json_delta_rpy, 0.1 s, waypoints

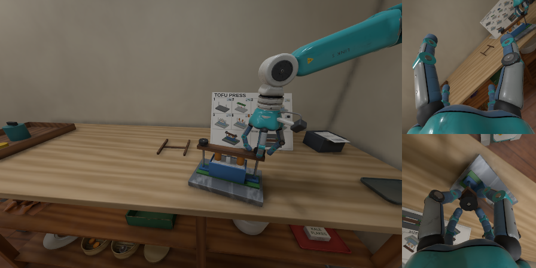R 361 -381 151, 1 0 -100, 81 59 0, 41, tips 0 -27 123, 28 0 123, 0 27 123, -28 0 124. L 343 318 389, 59 -80 -7, -80 -59 5, 126, tips 0 73 123, 73 0 123, 0 -73 123, -73 0 123. Base. Head -31 24. Camera 155 -48 359, 78 -47 -41, -52 -85 0

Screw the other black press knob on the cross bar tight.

{"right": {"position": {"x": -0.7, "y": 0.0, "z": 0.5}, "rotation": {"roll": 0.0, "pitch": 0.0, "yaw": -2.3}, "grip": 0.25, "thumb": {"thumb_x": 0.0, "thumb_y": 6.5, "thumb_z": 0.0}, "index": {"index_x": -4.5, "index_y": 0.0, "index_z": 0.0}, "middle": {"middle_x": 0.0, "middle_y": -4.0, "middle_z": 0.0}, "ring": {"ring_x": 6.4, "ring_y": 0.0, "ring_z": 0.0}}, "left": {"position": {"x": 0.3, "y": 0.1, "z": -0.1}, "rotation": {"roll": -0.1, "pitch": -0.1, "yaw": 0.0}}, "base": {"forward": 0.9, "left": 0.0, "turn_left": 0.0}, "head": {"pan": -0.6, "tilt": 0.0}}
